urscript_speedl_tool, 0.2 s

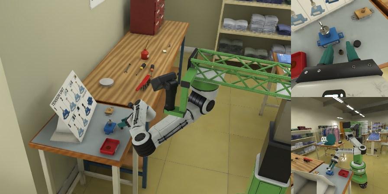R -119 1126 1434, -72 60 35, 44 0 90, 41. Base. Camera 1171, 1 54 84, 100 -3 0

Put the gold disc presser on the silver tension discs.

speedl(in_tool([-0.037, 0.000, 0.029, 0.00, 0.00, 0.00]), a=5)
rq_move(175)
set_base([0.000, 0.000, 0.00])
